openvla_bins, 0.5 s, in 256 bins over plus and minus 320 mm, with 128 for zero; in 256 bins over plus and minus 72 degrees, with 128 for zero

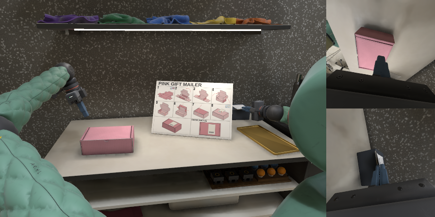R 495 0 1309, -44 -12 89, -7 -98 -16, 0. L -363 26 1006, 34 88 33, -10 -31 94, 0. Base. Camera 505, 0 -95 -32

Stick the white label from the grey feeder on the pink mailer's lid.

116 95 106 128 128 128 5 128 128 128 128 128 128 1 128 128 128
